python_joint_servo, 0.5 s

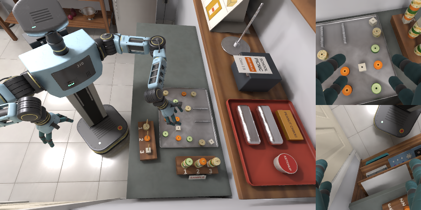R joints 143 70 -116 139 -61 94 132, 302 -220 273, 0 0 -100, -39 92 0, 112, tips 19 -66 131, 19 66 131, -19 66 131, -19 -66 131. L joints 100 45 -99 98 -124 86 0, 609 276 229, 52 38 -76, 59 -81 0, 64, tips 19 40 131, 19 -40 131, -19 -40 131, -19 40 131. Torso joints 736. Base. Camera 765 -105 1027, -31 38 -87, 68 73 8
right.servo_j([2.499, 1.221, -2.032, 2.418, -1.059, 1.632, 2.312])
right.gripper.move(0.112)
right.move_thumb(0.019, -0.066, 0.131)
right.move_index(0.019, 0.066, 0.131)
right.move_middle(-0.019, 0.066, 0.131)
right.move_ring(-0.019, -0.066, 0.131)
left.servo_j([1.751, 0.794, -1.728, 1.704, -2.156, 1.509, 0.001])
left.gripper.move(0.064)
left.move_thumb(0.019, 0.040, 0.131)
left.move_index(0.019, -0.040, 0.131)
left.move_middle(-0.019, -0.040, 0.131)
left.move_ring(-0.019, 0.040, 0.131)
torso.move(0.736)
base.move(0.000, 0.000, 0.000)

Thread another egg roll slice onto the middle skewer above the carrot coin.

right.servo_j([2.498, 1.218, -2.033, 2.416, -1.060, 1.632, 2.312])
left.servo_j([1.666, 1.261, -1.758, 1.790, -2.155, 1.044, -0.531])
left.gripper.move(0.065)
